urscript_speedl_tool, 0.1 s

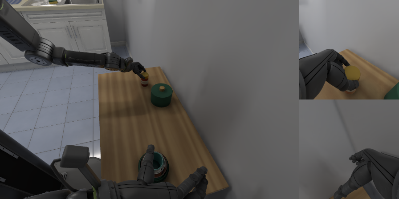R 54 260 97, 47 40 79, 87 -10 -48, 81, tips 13 -10 103, 18 89 104, 3 90 105, -11 90 102, -24 88 86. L -15 472 648, 69 71 -14, -19 0 -98, 24, tips 12 -14 104, 12 -64 105, 6 -37 59, -8 -34 53, -18 -33 48. Camera 543, 2 72 69, 100 -3 0

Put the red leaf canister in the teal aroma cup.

speedl(in_tool([0.000, 0.000, 0.000, 0.00, 0.00, 0.00]), a=5) # right
rq_move(0) # right
set_thumb([0.000, 0.000, 0.000]) # right
set_index([0.000, 0.000, 0.000]) # right
set_middle([0.000, 0.000, 0.000]) # right
set_ring([0.000, 0.000, 0.000]) # right
set_little([0.000, 0.000, 0.000]) # right
speedl(in_tool([0.081, 0.036, -0.070, -0.08, 0.03, 0.10]), a=5) # left
rq_move(226) # left
set_thumb([0.000, 0.000, 0.000]) # left
set_index([0.000, 0.000, 0.000]) # left
set_middle([0.000, 0.000, -0.016]) # left
set_ring([0.000, 0.000, 0.000]) # left
set_little([0.000, 0.000, 0.000]) # left
